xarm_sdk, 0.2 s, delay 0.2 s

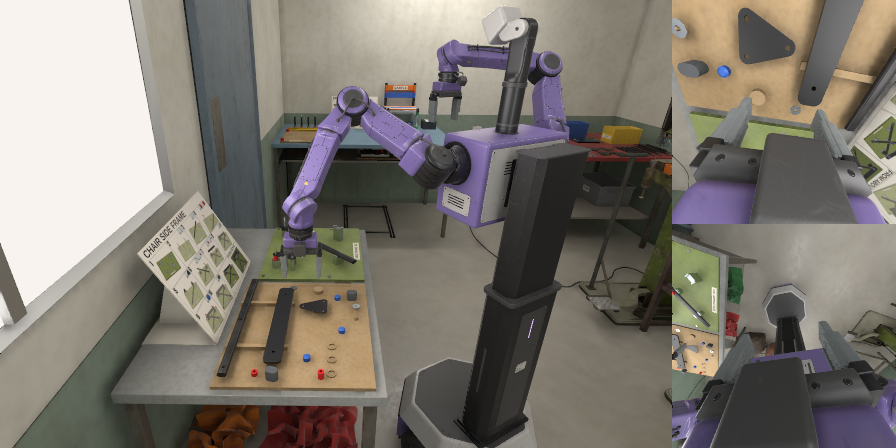R 357 -38 464, 0 0 -100, 0 -100 0, 94. L 185 604 89, 1 0 -100, 48 88 0, 88. Base. Camera -743 992 702, 80 -43 -41, -47 -88 1
right.set_servo_cartesian([356.7, -37.7, 463.6, -180.0, 0.1, 0.0])
right.set_gripper_position(850)
left.set_servo_cartesian([184.9, 603.8, 88.8, 179.7, 0.3, 151.4])
left.set_gripper_position(791)
base.move(0.0, 0.0, 0.0)

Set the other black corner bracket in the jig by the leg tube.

right.set_servo_cartesian([356.6, -37.4, 463.6, -180.0, 0.0, 0.0])
left.set_servo_cartesian([102.6, 609.4, 57.3, 179.9, 0.0, 151.5])
